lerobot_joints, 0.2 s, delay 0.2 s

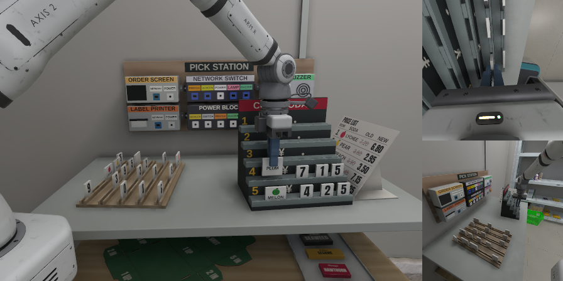R joints 48 42 87 0 52 27, 463 -455 115, 0 0 -100, -97 -25 0, 4. Torso joints 494. Camera -226 -404 337, 96 15 -24, 15 -99 -1
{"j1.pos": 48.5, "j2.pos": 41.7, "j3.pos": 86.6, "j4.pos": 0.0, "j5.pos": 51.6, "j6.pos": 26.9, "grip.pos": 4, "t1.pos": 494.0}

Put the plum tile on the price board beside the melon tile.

{"j1.pos": 48.4, "j2.pos": 42.3, "j3.pos": 86.4, "j4.pos": 0.1, "j5.pos": 51.4, "j6.pos": 27.2, "grip.pos": 0, "t1.pos": 494.0}
